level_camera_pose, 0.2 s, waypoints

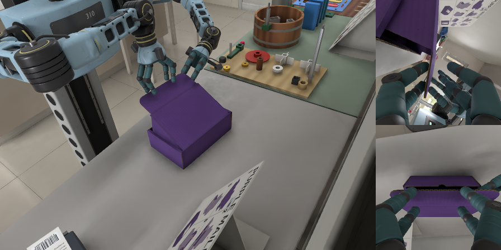R -131 502 755, 14 98 -13, 69 0 72, 68, tips 19 -41 131, 19 42 131, -19 41 131, -19 -41 131. L -46 518 808, -42 16 -89, 37 -87 -33, 27, tips 19 21 131, 19 -22 131, -19 -27 131, -19 21 131. Base. Camera 1486, -6 67 74, 100 8 0
R467626439514598487569500572068t500500500i500500500m500500500r500500500 L488629452458516411537413467027t500500500i500500500m500500500r500500500 B500500500

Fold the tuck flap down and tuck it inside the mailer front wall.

R467626439514598486569500572066i500499500m500501500 L492628460458516411537413467026m500507500
